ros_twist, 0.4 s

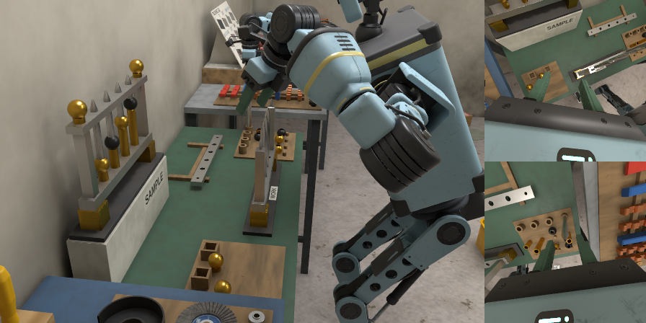R 488 -447 228, 0 -1 -100, 1 -100 1, 42. L 380 339 396, 41 -29 -86, -57 -82 0, 56. Base. Camera 264 1279 718, 13 -89 -44, -99 -15 0

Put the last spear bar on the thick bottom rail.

right_twist: {linear: {x: 0.004, y: 0.001, z: -0.104}, angular: {x: 0.04, y: -0.01, z: 0.00}}
right_gripper: {position: 0.042}
left_twist: {linear: {x: 0.000, y: 0.000, z: 0.000}, angular: {x: 0.00, y: 0.00, z: 0.00}}
left_gripper: {position: 0.056}
cmd_vel: {linear: {x: 0.000, y: 0.000}, angular: {z: 0.000}}
